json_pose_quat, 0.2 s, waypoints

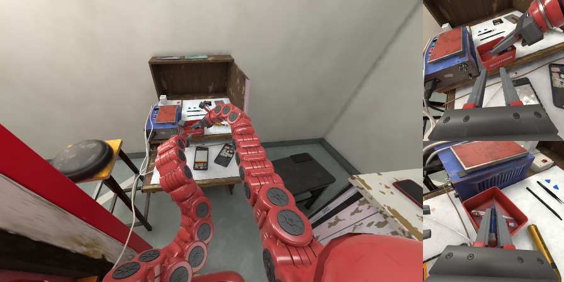R 843 20 94, 46 64 -62, 82 -58 0, 12. L 728 56 123, 87 -15 -47, -23 -97 -12, 30. Camera 167 -10 589, 73 -8 -68, -11 -99 0
{"right": {"position": [0.843, 0.020, 0.094], "rotation": [0.201, -0.798, -0.413, -0.389], "gripper": 0.012}, "left": {"position": [0.728, 0.056, 0.123], "rotation": [0.010, 0.848, -0.131, 0.513], "gripper": 0.030}}

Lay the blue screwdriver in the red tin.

{"right": {"position": [0.843, 0.020, 0.089], "rotation": [0.202, -0.798, -0.413, -0.389], "gripper": 0.027}, "left": {"position": [0.728, 0.056, 0.124]}}
